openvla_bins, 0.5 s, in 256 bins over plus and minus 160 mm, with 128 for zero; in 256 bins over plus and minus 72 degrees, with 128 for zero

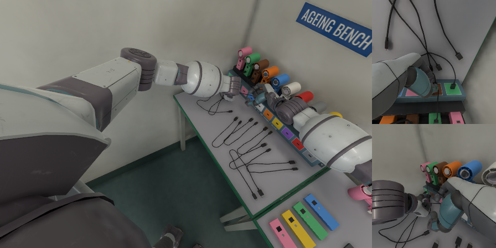R 323 -144 841, -59 5 81, 48 -79 40, 20, tips 24 30 133, 25 87 135, 8 55 93. L 296 -236 1000, 44 -61 66, 0 -74 -68, 0, tips 22 -48 151, 24 -71 155, 9 -55 77. Base. Camera 743, 0 -57 -82

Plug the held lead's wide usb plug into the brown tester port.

128 128 128 128 128 128 42 128 128 128 128 128 128 128 128 129 133 126 130 128 128 128 0 128 128 128 128 128 128 128 128 128 128 128 128
